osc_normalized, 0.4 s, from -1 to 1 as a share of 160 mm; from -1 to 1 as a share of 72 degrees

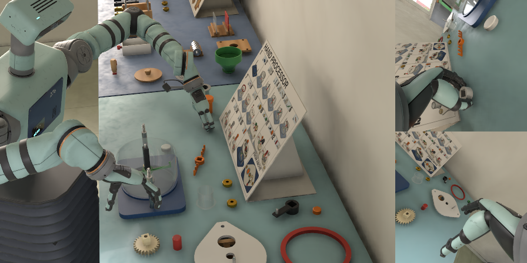R 541 -348 231, 0 0 -100, 91 42 0, 81, tips 13 -10 103, 18 89 104, 3 89 105. L 492 314 15, 19 16 -97, -64 77 0, 27, tips 13 -19 105, 20 -60 105, 6 -58 105. Base. Camera 1019 -1280 1082, -28 79 -55, 95 31 -4

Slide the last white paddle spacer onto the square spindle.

[0.000, 0.000, 0.000, 0.000, 0.000, 0.000, -1.00, 0.000, 0.000, 0.000, 0.000, 0.000, 0.000, 0.000, 0.000, 0.000, 0.000, 0.000, 0.000, 0.000, 0.000, 0.000, 0.77, 0.001, 0.007, -0.006, 0.000, 0.030, 0.001, 0.000, 0.000, 0.001, 0.000, 0.000, 0.000]
